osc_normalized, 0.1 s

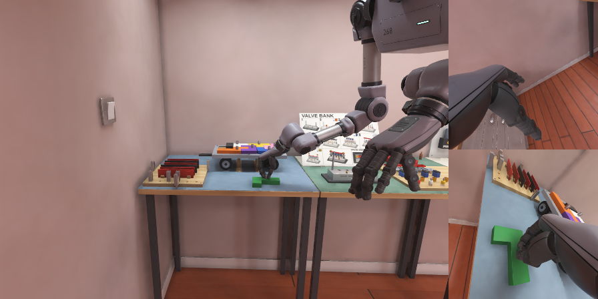R 359 -339 22, 0 -1 -100, 70 -71 0, 5, tips 16 38 124, 21 59 125, 5 56 125, -11 40 60, -27 38 55. L 340 301 222, -1 9 -100, -100 4 2, 96, tips 15 12 123, 26 -105 124, 5 -106 125, -16 -106 122, -40 -102 103. Base. Camera 715 712 415, -15 -96 -24, -99 16 0

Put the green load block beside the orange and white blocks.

[0.000, 0.000, 0.028, 0.000, 0.000, 0.000, 1.00, -0.002, -0.006, 0.002, 0.000, 0.000, 0.000, 0.000, 0.000, 0.000, 0.000, 0.004, -0.009, 0.000, 0.003, -0.006, 0.000, 0.000, 0.000, 0.000, 0.000, 0.000, -1.00, 0.000, 0.000, 0.000, 0.000, 0.000, 0.000, 0.000, 0.000, 0.000, 0.000, 0.000, 0.000, 0.000, 0.000, 0.000, 0.000, 0.000, 0.000]
